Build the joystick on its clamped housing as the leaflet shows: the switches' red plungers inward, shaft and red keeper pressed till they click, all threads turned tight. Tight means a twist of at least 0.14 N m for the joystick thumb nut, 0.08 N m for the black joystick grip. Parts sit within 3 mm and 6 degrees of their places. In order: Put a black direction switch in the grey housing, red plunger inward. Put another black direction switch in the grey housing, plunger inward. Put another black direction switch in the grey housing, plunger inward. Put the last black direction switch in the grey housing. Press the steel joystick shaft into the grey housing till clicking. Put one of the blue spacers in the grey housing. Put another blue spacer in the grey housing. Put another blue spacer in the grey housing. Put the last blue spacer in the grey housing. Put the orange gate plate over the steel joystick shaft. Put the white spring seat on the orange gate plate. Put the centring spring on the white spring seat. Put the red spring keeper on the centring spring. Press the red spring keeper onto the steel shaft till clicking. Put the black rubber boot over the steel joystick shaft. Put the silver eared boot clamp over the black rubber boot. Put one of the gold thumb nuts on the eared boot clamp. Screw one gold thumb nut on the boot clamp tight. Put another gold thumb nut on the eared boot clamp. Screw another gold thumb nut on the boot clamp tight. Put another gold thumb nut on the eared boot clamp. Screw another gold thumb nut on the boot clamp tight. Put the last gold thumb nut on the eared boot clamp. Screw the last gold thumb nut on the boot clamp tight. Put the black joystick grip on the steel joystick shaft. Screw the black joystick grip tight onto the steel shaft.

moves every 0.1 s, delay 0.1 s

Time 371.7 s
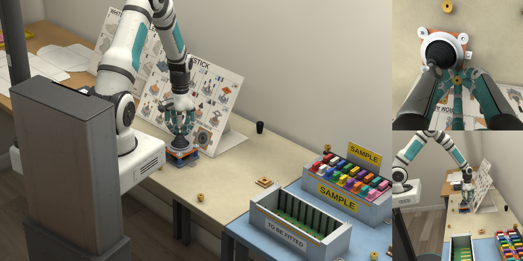C531 R487788730500599490525510596015t500483647i515496646m510511645r492513647l484497647e465644678

R500499498500552495500
R499499498500552494500
R499499498500552494500
R499499498500552495500
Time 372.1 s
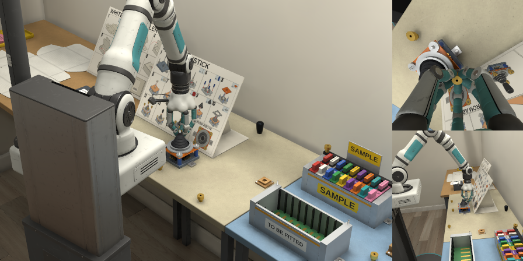C531 R487788730500599490587505549015t500484646i515496646m509512645r491513647l484497648e465643678

R499499498500553495500
R499499498499553495500i487502493r509487491l518502489
R499499498499552495500
R499499498500552494500
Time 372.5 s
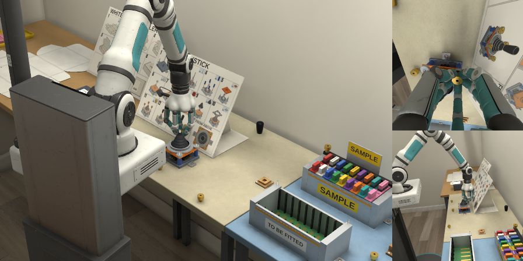C531 R487788730499599490598499481015t500484646i515497646m509513646r491513647l484497647e465644678

R499499499500552494500
R499499499500552495500
R499499499499553495500
R499499499499551495500t500508496i487501493m491491493r510486490l517502490
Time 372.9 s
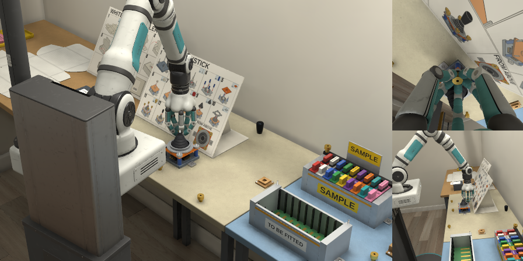C531 R487788729500600490546492412015t500485646i515496646m510513646r492514647l484497647e465644678

R499499499500543496500
R499499499500532497500
R500499499500518498500
hold
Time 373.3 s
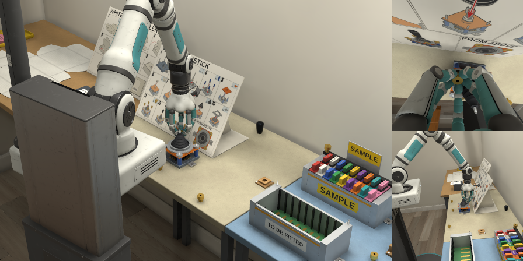C531 R487788729500600490490490401016t500485646i515496646m510513646r492514647l485498647e465643678

hold
hold
R499498499499497500500t500504498i493501497m495496497r505493496l509501496
R499497499499493501500t500499500i499500500m500499500r501500500l501500500
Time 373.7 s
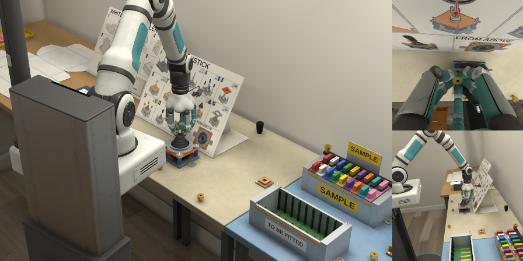C531 R487788729500600490488490401016t500485646i515496646m510513646r492514647l485498647e465643678

R500495500500483502500i501500500m500501500r500501500l499500500
R500494500500471503500
R500495500500459504500t500499500i500499499m500500499r500500499l499500499
R500498499500452505500i500499499m501500499r500500499
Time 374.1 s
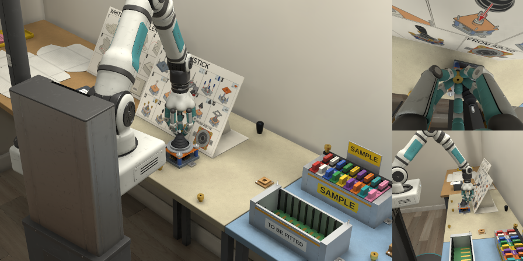C531 R487786730500599490514490402020t500483646i518496647m511515647r491516648l483497647e465643678

R500499499500449506500t500497500i502498500m502502499r499502499l497499500
R500499499500448506500i502499500m503502499r498502499
R501499499500448506500m502502500r499502500
R501499498500448505500m501500500
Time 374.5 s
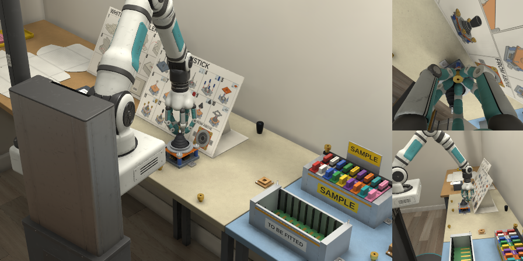C531 R486786730500599490584495447024t500480646i519495646m513517646r489517647l481497647e465643678

R500500498500448505500r499501500l498498500
R500499499500448506500t500499501i501499501m499500501r498500500l499498500
R500499499500448506500l499498500
R500499499501448506500
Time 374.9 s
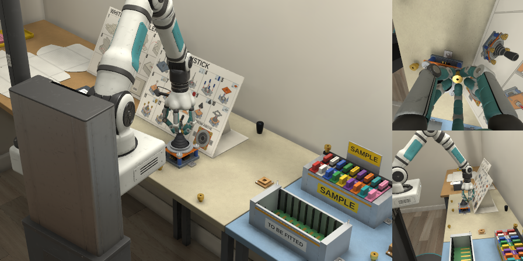C531 R487786730500599489597503523026t500479647i520494646m513517646r488518647l479495647e465643678

R500499498501448505500l500499500
R501499498500448505500
R500499499500448505500
R500499499500448506500
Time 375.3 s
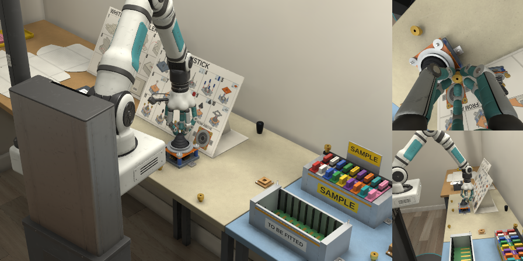C531 R487786730500599490552509585026t500479647i520494647m512517647r487518647l479494647e465643678

R500499499500448505500
R500499499500448505500
R500499499500448505500
R500499499500449506500
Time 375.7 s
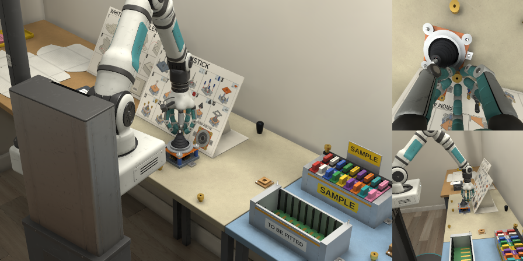C531 R487786730500599490475510596026t500479647i520494647m512517647r487518647l479494647e465643678

R500499498500449506500
R501499498501448505500
R501500499501449505500
R500502498500457504500
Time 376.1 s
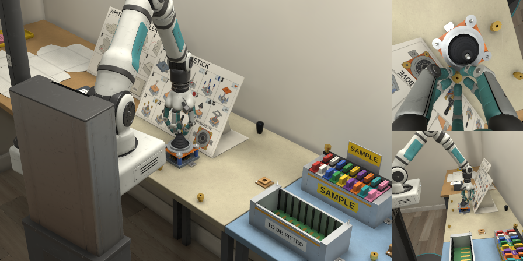C531 R487786730500599490414505550026t500479647i520494647m512517647r487518647l479494647e465643678

R500504498500468503500
R500503498500482502500i501498500
hold
Ri502499501
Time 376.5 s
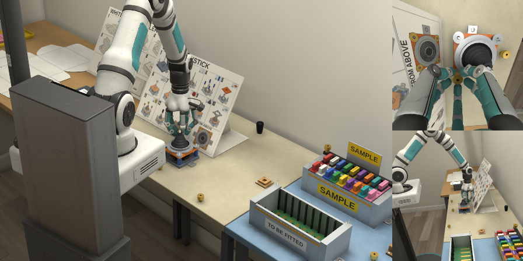C531 R487788730500599489401501512026t500479647i519494646m512517647r487518647l479494647e465644679

Ri502499501
Rt500503500i500500501m499498500r501498500l502500500
R500499498500501500500t500506500i496502500m497495500r503495500l505501500
R500499498500503500500i495502500
R500499499500506499500i495502500m496495500r504495500l506502500
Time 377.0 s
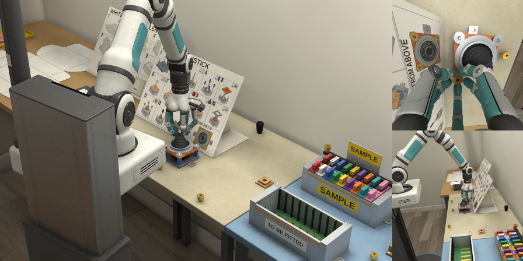C531 R487788729500599489401501514021t500482647i518494647m511515647r489515647l482494647e465644679

R500499499500510499500t500500499i494502499m499499499r504495499l501500499
R500499499500519498500t500504498i497501498m497497498r502497498l504501498
R500500499500529497500t500508496i492503495m494493495r504494495l509503495
R500500499501540496500t500512494i487505492m491489492r507490492l514504492
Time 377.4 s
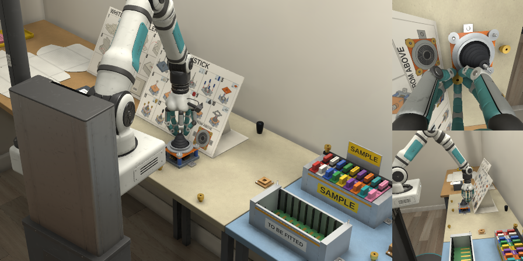C531 R487788729500599489407504536017t500483647i516494647m510513647r491513647l483495647e465644679

R500499498501548495500t500513494i486505492m490487492r508488492l515504492
R500498499500551495500t500512494i486505492
R500498499500551495500m491488492
R500499499500551495500
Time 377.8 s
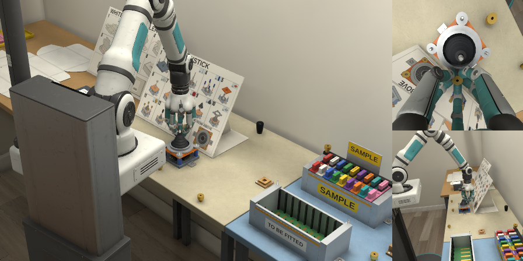C531 R487788729499599490454509588015t500484647i515495647m510512647r491512646l484494647e465644678

R500499499500551495500
R500499499500552495500
R500499498500552495500
R500498498499551495500i487503493m491490493l515506491
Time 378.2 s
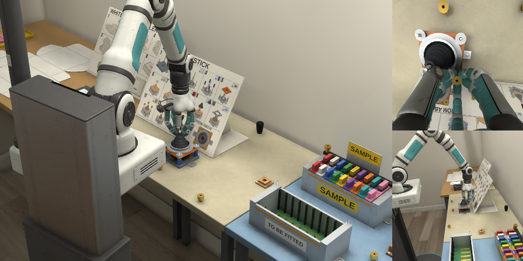C531 R487788730499600490530510595015t500484647i514496646m509512646r490512647l484494647e465644678

R500499498499551495500
R500499498500552494500
R500498498500552494500
R500499498500551495500
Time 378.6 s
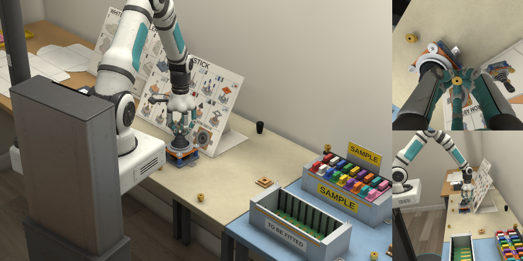C531 R487788730500600490589505545015t500484647i514496646m509513647r490513647l483495647e465644678

R500499498499551495500
R500499498499552495500
R500499498500552495500i488501493m491488492r510487491
R500499498500551495500
